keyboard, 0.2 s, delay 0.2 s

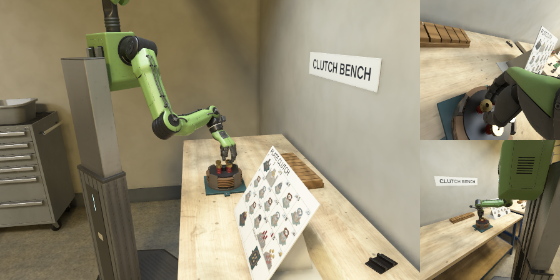R 57 529 1291, -3 100 4, 64 5 -77, 24, tips 10 26 124, 23 65 125, 7 65 124, -10 43 56. Base. Camera 646, -2 32 95, 100 5 0

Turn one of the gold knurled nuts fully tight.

> a9 r1 s16 k1 q5 l1 z2 thumb 3 -1 1 index 1 2 1 middle 0 1 1 ring 0 -3 6
